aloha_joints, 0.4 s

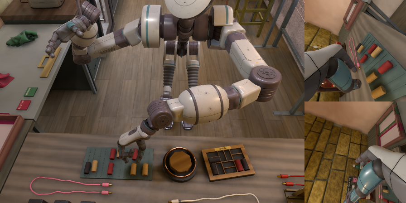R joints 40 64 54 143 53 -83 144, 526 -485 455, 92 37 15, 40 -86 -32, 119, tips 21 -14 152, 30 130 154, 6 130 155. L joints 133 16 -91 86 80 -47 -16, 843 -207 113, 46 2 -89, -10 99 -3, 13, tips 21 -34 153, 23 -82 155, 8 -54 93. Torso joints 285. Base. Camera 1211 -49 981, -61 -9 -78, -10 99 -4
[2.315, 0.278, -1.597, 1.504, 1.389, -0.821, -0.283, 0.11, 0.021, -0.034, 0.153, 0.023, -0.082, 0.155, 0.008, -0.054, 0.093, 0.696, 1.110, 0.946, 2.502, 0.932, -1.452, 2.518, 1.00, 0.021, -0.014, 0.152, 0.030, 0.130, 0.154, 0.006, 0.130, 0.155, 0.285, 0.000, 0.000, 0.000]

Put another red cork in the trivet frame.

[2.279, 0.108, -1.614, 1.344, 1.375, -0.794, -0.310, 0.11, 0.021, -0.034, 0.153, 0.022, -0.082, 0.155, 0.008, -0.054, 0.093, 0.695, 1.108, 0.946, 2.503, 0.932, -1.450, 2.516, 1.00, 0.021, -0.014, 0.152, 0.030, 0.130, 0.154, 0.006, 0.130, 0.155, 0.286, 0.000, 0.000, 0.000]
